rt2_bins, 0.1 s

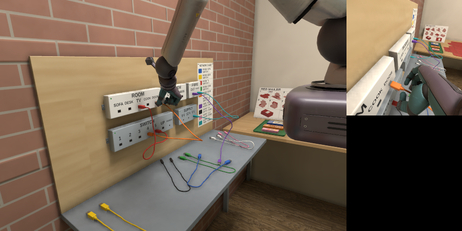R 658 -78 1113, 56 1 -83, 0 -100 -1, 9, tips 17 30 107, 18 64 108, 6 44 74, -10 40 66, -21 39 60. Base. Camera 80 568 1278, 61 -76 -24, -79 -62 -4

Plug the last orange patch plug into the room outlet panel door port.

0 128 128 128 128 128 128 242 128 128 128 128 126 128 128 128 128 128 128 128 128 128 128 128 128 128
